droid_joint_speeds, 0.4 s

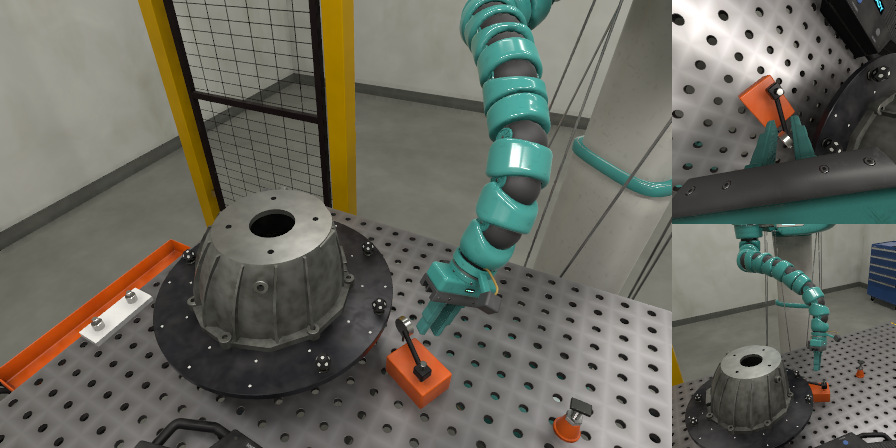R joints -16 32 -28 -7 -25 -18 -4, 584 327 144, 44 4 -89, 90 -4 44, 20. Torso joints 848. Camera 836 724 731, -18 -77 -62, -96 26 -4

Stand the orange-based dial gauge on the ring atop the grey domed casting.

[-0.02, -0.01, 0.02, 0.00, -0.03, 0.00, 0.00, 0.81, 0.000]
